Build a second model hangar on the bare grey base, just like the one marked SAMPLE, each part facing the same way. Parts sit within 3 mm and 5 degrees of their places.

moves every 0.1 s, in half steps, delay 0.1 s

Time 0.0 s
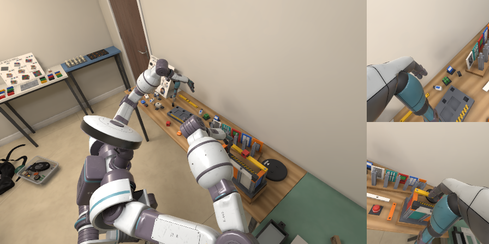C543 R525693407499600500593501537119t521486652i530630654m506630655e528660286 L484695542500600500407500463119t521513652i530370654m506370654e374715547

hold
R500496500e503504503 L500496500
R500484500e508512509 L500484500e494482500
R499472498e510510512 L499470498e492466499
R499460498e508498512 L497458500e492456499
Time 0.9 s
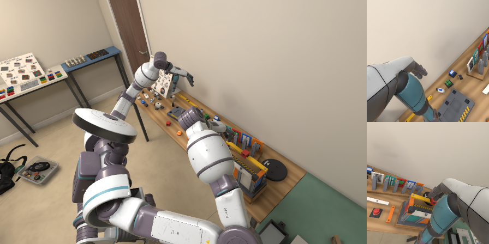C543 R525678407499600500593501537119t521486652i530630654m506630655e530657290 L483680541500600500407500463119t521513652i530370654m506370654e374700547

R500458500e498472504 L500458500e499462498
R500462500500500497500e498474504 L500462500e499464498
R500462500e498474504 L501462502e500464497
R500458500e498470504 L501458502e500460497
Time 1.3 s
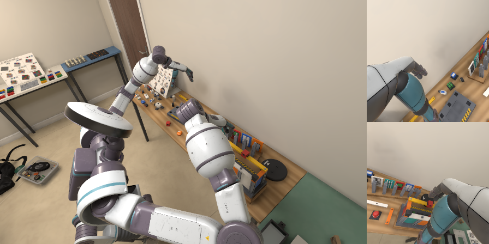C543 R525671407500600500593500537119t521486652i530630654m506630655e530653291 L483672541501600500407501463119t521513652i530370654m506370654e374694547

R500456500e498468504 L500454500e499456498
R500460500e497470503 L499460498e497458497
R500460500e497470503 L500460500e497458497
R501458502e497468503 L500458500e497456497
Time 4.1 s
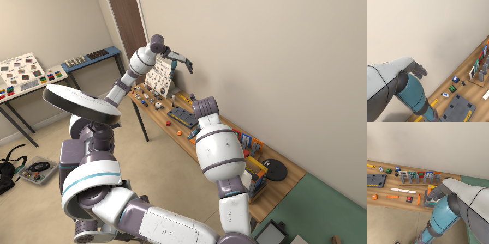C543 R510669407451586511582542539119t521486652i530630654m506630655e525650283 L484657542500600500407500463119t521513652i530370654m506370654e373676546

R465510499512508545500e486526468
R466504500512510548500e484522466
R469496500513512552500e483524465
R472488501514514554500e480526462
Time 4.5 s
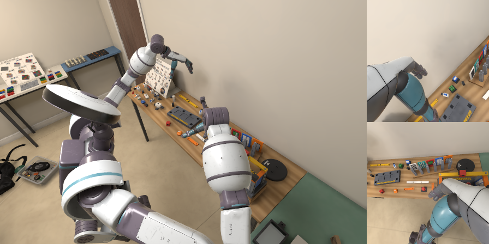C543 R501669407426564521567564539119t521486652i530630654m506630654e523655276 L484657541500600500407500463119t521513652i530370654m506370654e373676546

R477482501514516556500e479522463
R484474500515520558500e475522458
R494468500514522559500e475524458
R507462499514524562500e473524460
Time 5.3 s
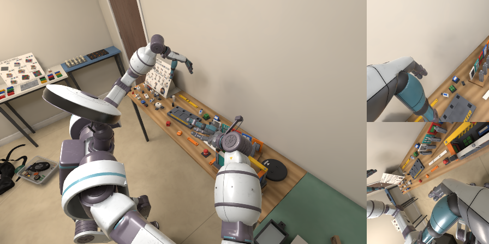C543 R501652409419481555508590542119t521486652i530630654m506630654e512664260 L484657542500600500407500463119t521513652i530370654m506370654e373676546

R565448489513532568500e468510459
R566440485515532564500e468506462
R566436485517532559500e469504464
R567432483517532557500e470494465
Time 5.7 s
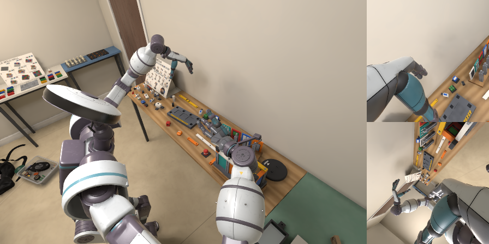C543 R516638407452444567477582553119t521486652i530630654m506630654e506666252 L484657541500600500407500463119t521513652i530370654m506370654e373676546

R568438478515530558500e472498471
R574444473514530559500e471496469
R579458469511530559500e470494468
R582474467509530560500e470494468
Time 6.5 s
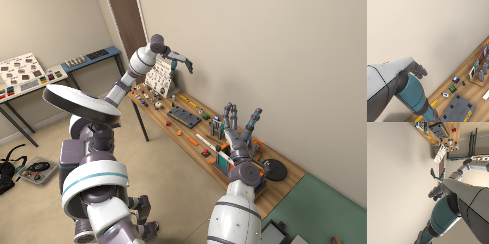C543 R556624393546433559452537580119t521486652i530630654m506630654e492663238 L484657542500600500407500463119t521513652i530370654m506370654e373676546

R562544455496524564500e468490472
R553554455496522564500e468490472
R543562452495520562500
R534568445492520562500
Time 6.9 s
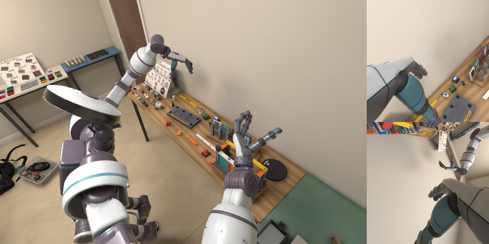C543 R569637383579465550453517587119t521486652i530630654m506630654e486661233 L484657542500600500407500463119t521513652i530370654m506370654e373676546

R528572431490520562500
R520570422490520559500
R511570412488522557500
R505578398488522560500
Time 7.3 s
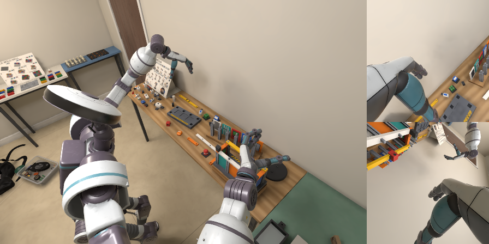C543 R574652369592501540460506592119t521486652i530630654m506630654e478657227 L484657541500600500407500463119t521513652i530370654m506370654e373676546

R501580384490524562500
R496580375494526561500e429472466
R490574374497526558500e429464469 Le497494500
R484566377497526555500e430460473
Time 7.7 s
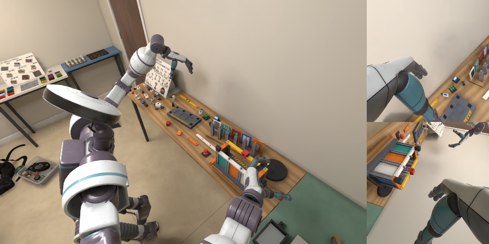C543 R573671343588543522477497597119t521486652i530630654m506630654e464652220 L484657541500600500407500463119t521513652i530370654m506370654e373676546

R474564377497528555500e431458478
R469544387498526549500e433454481
R463534398499524545500e441458487
R459528406500522543500e445456491
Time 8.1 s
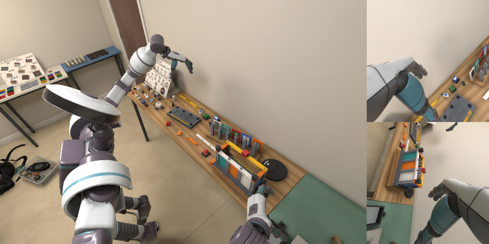C543 R565685315566575506499493600119t521486652i530630654m506630654e445641214 L484657541500600500407500463119t521513652i530370654m506370654e373676546

R456518414500522540500e448454495
R455512423501520538500e453454498
R454502431501520536500e459454501
R455498438502518533500e460454503
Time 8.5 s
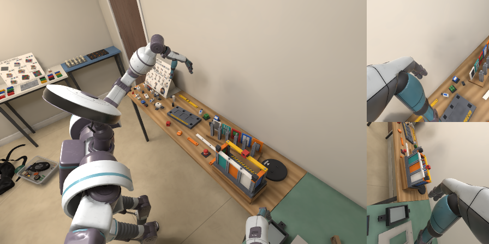C543 R553688298543590499516493599119t521486652i530630654m506630654e434631213 L484657541500600500407500463119t521513652i530370654m506370654e373676546

R459492446502516530500e464456504
R460490453503514529500e468458506
R461488460504514526500e468460506
R464486465503514521500e472462508
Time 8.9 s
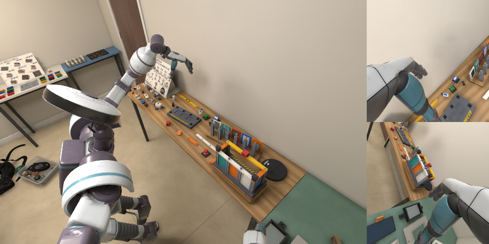C543 R545686289525597498526495596119t521486652i530630654m506630654e428624214 L484657541500600500407500463119t521513652i530370654m506370654e373676546

R466484469503512521500e477464510
R469482474503510519500e479466510
R473482481501508517500e484470509
R477484483502508514500e487474509
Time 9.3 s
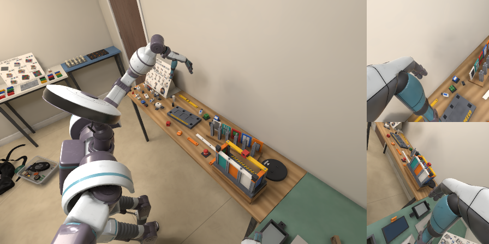C543 R537683282511599498535498594119t521486652i530630654m506630654e423616216 L484657541500600500407500463119t521513652i530370654m506370654e373676546

R480488486502506511500e488478508
R482488489502504511500e490480506
R487488490502504509500e494484505
R489492493501504507500e494488505
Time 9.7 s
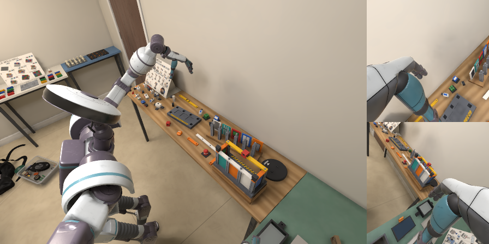C543 R532680280502600500539499592119t521486652i530630654m506630654e419610218 L484657542500600500407500463119t521513652i530370654m506370654e373676546

R493494495e495490504
R496496498
R500498500501500502500
hold
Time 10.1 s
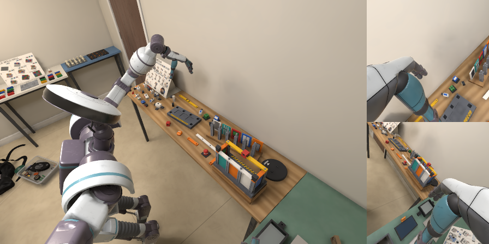C543 R531679279500600500540500591119t521486652i530630654m506630654e419609218 L484657542500600500407500463119t521513652i530370654m506370654e373676546

hold
R500500500
B500500501
B500500510
B500500526
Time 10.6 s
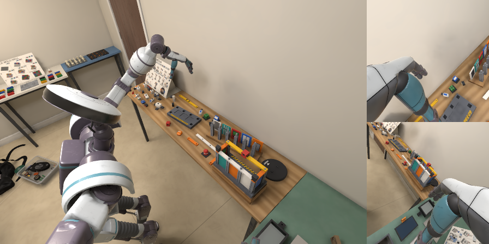C543 R531679279500600500540500592119t521486652i530630654m506630654e420609218 L483657542500600500407500463119t521513652i530370654m506370654e371676546

B500500544
B500500557
B500500564
B500500563
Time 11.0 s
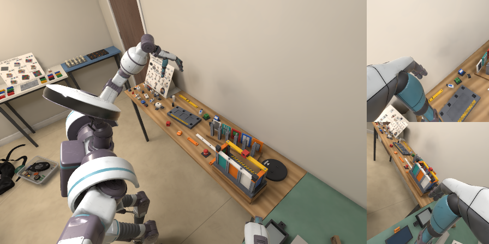C543 R541679297500600500529500596119t521486652i530630654m506630654e436609224 L463657552500600500412500452119t521513652i530370654m506370654e353676544

B500500555
B500500542
B500500525
hold
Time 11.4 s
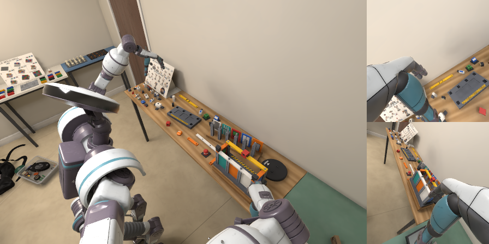C543 R551679325500600500513500599119t521486652i530630654m506630654e460609235 L432657564501600500421500439119t521514652i530370654m506370654e324676537

hold
hold
hold
hold
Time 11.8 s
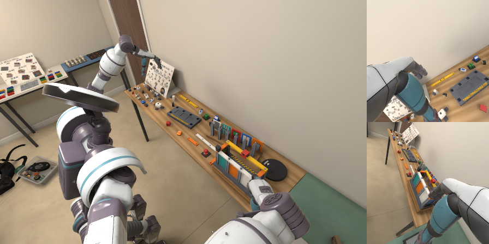C543 R551679327500600500512500599119t521486652i530630654m506630654e462609236 L430657564500600500422500438119t521514652i530370654m506370654e322676536

hold
L502500499
L505500498
L511502495
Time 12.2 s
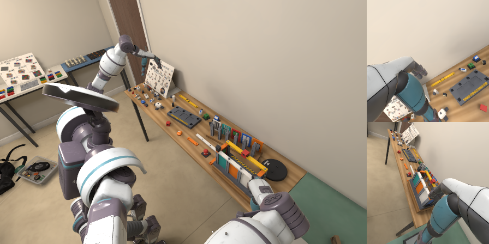C543 R551679327500600500512500599119t521486652i530630654m506630654e462609236 L430657565500600500422500437119t521514652i530370654m506370654e322676536

L516502493499502498500e505496502
L522504490e503492503
L526504489499502498500e506494504
L533506486499502498500e516496506
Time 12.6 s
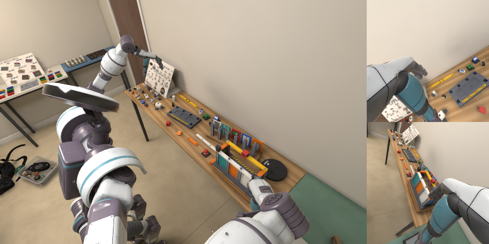C543 R551679327500600500512500599119t521486652i530630654m506630654e462609236 L433658563501600500421500438119t521514652i530370654m506370654e324675537

L538504483498504496500e516494506
L543508479498504496500e520494506
L547508477498504496500e523492507
L550508474498504496500e526488509
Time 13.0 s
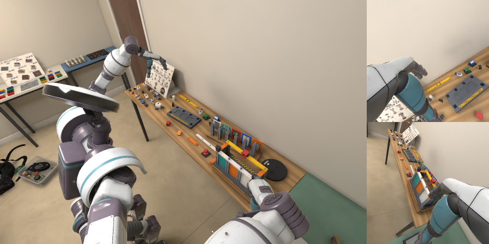C543 R551679327500600500512500599119t521486652i530630654m506630654e462609236 L442659559503600499420501440119t521514652i530370654m506370654e329674539

L553508471498504496500e521486508
L557508466498504496500e524482509
L558508464498504496500e528480510
L559508461498506496500e530480509
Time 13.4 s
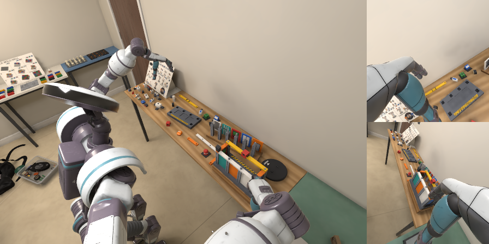C543 R551679327500600500512500599119t521486652i530630654m506630654e462609236 L453660553504600498418502442119t521514652i530370654m506370654e334671540

L560508458498506496500e526476509
L560510457498506496500e526474509
L559512455498506496500e527472508
L556512454498504496500e529470507
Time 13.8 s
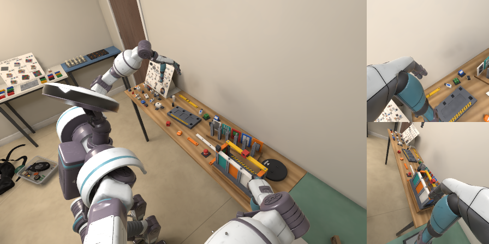C543 R551679327500600500512500599119t521486652i530630654m506630654e462609236 L466662545505600497416503446119t521514652i530370654m506370654e341666542

L555512452498504496500e527464506
L553514451499504498500e527464506
L548514455501504497500e526462504
L544518457500504500500e528460503
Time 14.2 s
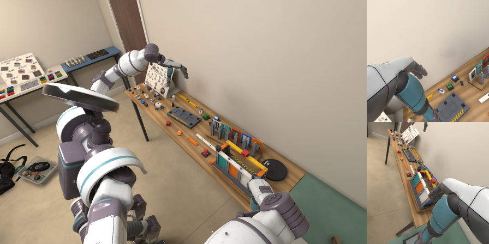C543 R551679327500600500512500599119t521486652i530630654m506630654e462609236 L478665534506600496414503448119t521514652i530370654m506370654e348658544

L541516458500504500500e527454501
L537518460e520450500
L532518462500502500500e517452499
L527520466e521456498
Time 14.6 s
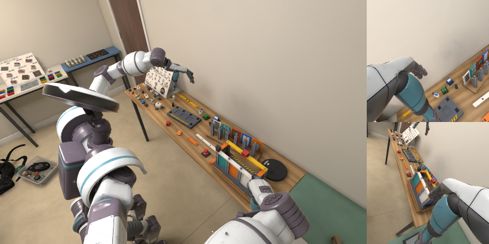C543 R551679327500600500512500599119t521486652i530630654m506630654e462609236 L487669525506600496413503450119t521514652i530370654m506370654e354649544

L523520473503500501500e516456497
L520522476e514452496
Re500498500 L515516480501500502500e512448493
L511520484501498502500e512454493
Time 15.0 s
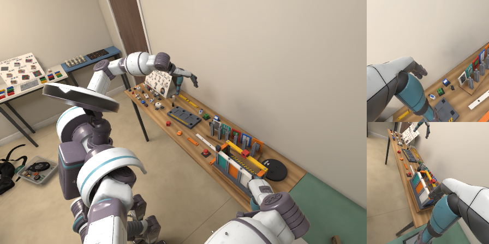C543 R551679327500600500512500599119t521486652i530630654m506630654e462609236 L493674518505600498413503451119t521514652i530370654m506370654e358636543

L508520488501496502500e506456493
L506518493e505456491
L501518497503498501500e504456489
L500514500503496501500e504458489
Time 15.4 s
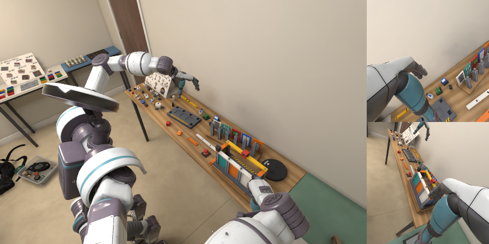C543 R551679327500600500512500599119t521486652i530630654m506630654e462609236 L494678516503600498414502449119t521514652i530370654m506370654e360629542

L498514501502496504500e502460490
L496512502502496504500e502464490
L495510504503496501500e500470491
L494510507503496501500e499472492
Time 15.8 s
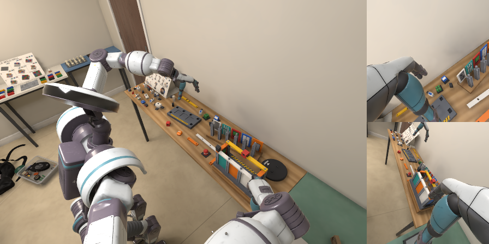C543 R551679327500600500512500599119t521486652i530630654m506630654e462609236 L494681517501600500415501447119t521514652i530370654m506370654e360619539

L494508507e499474492
L496508506501496502500e499480494
L495506504e499482494
L495504504e498486494
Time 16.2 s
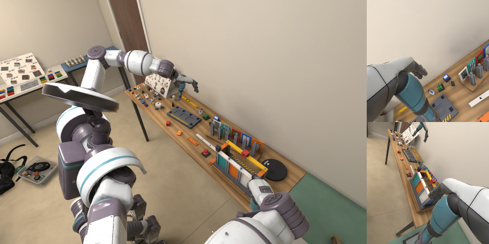C543 R551679327500600500512500599119t521486652i530630654m506630654e462609236 L493683518500600501417501444119t521514652i530370654m506370654e360614538

L497500503e498486495
L499504503500498500500e499494498
hold
L500500500
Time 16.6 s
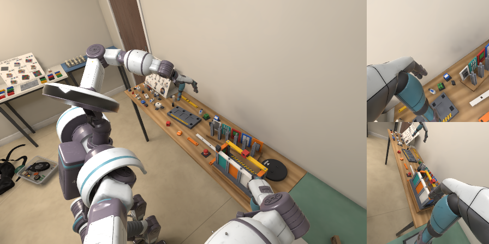C543 R551679327500600500512500599119t521486652i530630654m506630654e462609236 L492683519500600501417501444119t521514652i530370654m506370654e360612537

hold
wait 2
Li499500500m500506500
Li496500500m500535495
Li494500499m501565470
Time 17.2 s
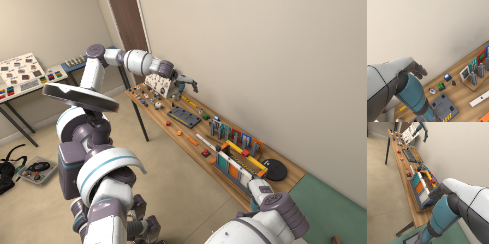C543 R551679327500600500512500599119t521486652i530630654m506630654e462609236 L492683519500600502417501444117t521514652i528371654m506383654e360613537

Li493500499m502561449
Lm503535448
hold
hold
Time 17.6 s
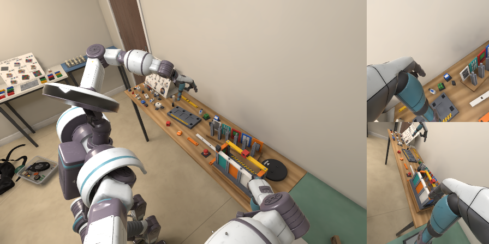C543 R551679327500600500512500599119t521486652i530630654m506630654e462609236 L492683519500600502417501444086t521514652i522370653m508444599e360613537

Lm500501497
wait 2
Lm500500499
hold
Lt500499500i500508502
L507498506t500495501i500512502
L516496513t500492501i500513501e511516506
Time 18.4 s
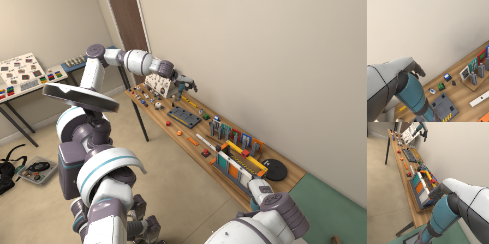C543 R551679327500600500512500599119t521486652i530630654m506630654e462609236 L492683519500600502417501444082t522513652i521375654m508445593e360613537

L526518519t500491501i500511500e521536513
L530548524t500490500i500510500
L531566526t500490500i500510500
L531566526502500499500t500489500i500511500
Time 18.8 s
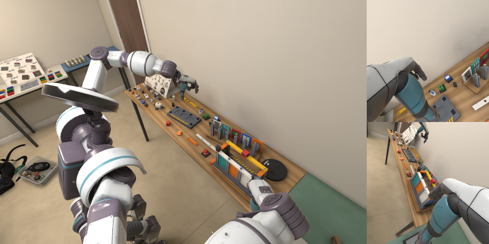C543 R551679327500600500512500599119t521486652i530630654m506630654e462609236 L498689523500600501417501444062t522501653i522391654m508445593e366620539

L530564524t500489500i500511500e531528506
L530564524501500497500t500489500i500511500e532524503
L530564524t500489500i500505500e532526503
L530564524t500489500i500505500e534528503
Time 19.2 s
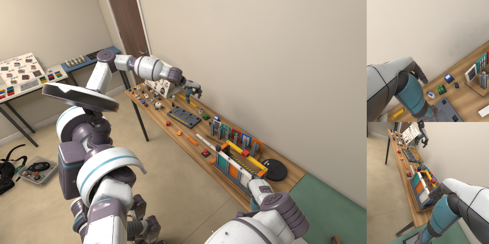C543 R551679327500600500512500599119t521486652i530630654m506630654e462609236 L504701528500600502417501444044t522489653i522403654m508445593e371624540

L531562526t500490500i500504500e534530503
L530566524501500497500t500497500i501506500m500500499e536534502
L533562525t500502500i500500501m500500501e533530501
L528568525502500499500t500499500i500500501m500500501e534534503
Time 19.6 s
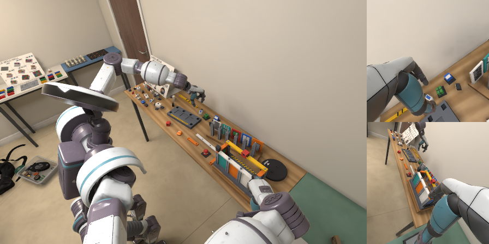C543 R551679327500600500512500599119t521486652i530630654m506630654e462609237 L511717534501600502417502444030t522478653i522410655m508446592e380632541

L532558523i500503500e534528498
L530564524t500487498i501513497m500500497e534534498
L530566524t500497500i500500499m500500499e536538497
L531564526501500497500m500500501e533534496
